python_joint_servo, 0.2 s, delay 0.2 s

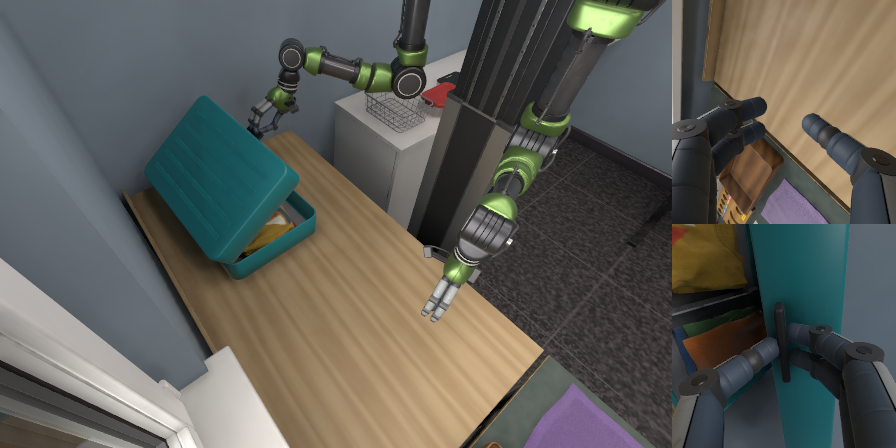R joints 36 -11 117 10 -94 -38, 472 -392 303, 83 6 -56, 56 3 83, 4, tips 0 -12 144, 12 9 145, -12 10 145. L joints 18 -13 111 5 -102 1, 441 321 223, 58 13 -80, -75 -30 -59, 29, tips 0 24 146, 12 -23 147, -12 -23 147. Torso joints 843. Base. Camera 849 454 942, -41 -49 -77, -79 61 3
right.servo_j([0.634, -0.190, 2.039, 0.181, -1.636, -0.666])
right.gripper.move(0.004)
right.move_thumb(0.000, -0.012, 0.144)
right.move_index(0.012, 0.009, 0.145)
right.move_middle(-0.012, 0.010, 0.145)
left.servo_j([0.316, -0.225, 1.942, 0.079, -1.777, 0.019])
left.gripper.move(0.029)
left.move_thumb(0.000, 0.024, 0.146)
left.move_index(0.012, -0.023, 0.147)
left.move_middle(-0.012, -0.023, 0.147)
torso.move(0.843)
base.move(0.000, 0.000, 0.000)

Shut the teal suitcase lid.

right.servo_j([0.708, -0.271, 1.978, 0.245, -1.456, -0.770])
right.move_thumb(0.000, -0.010, 0.144)
right.move_index(0.012, 0.010, 0.145)
right.move_middle(-0.012, 0.011, 0.145)
left.gripper.move(0.030)
left.move_index(0.012, -0.022, 0.147)
